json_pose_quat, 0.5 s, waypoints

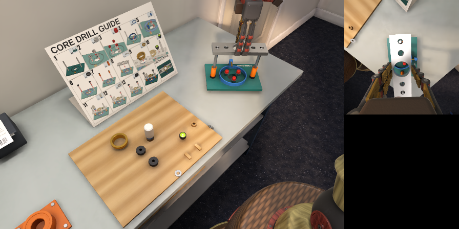R 540 -394 174, 0 0 -100, 71 -71 0, 57. Camera 170 294 700, 46 -42 -78, -69 -72 -1
{"arm": {"position": [0.540, -0.394, 0.174], "rotation": [0.001, -0.924, -0.382, -0.001], "gripper": 0.057}}

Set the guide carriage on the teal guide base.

{"arm": {"position": [0.540, -0.395, 0.115], "rotation": [0.001, -0.922, -0.386, -0.001], "gripper": 0.046}}
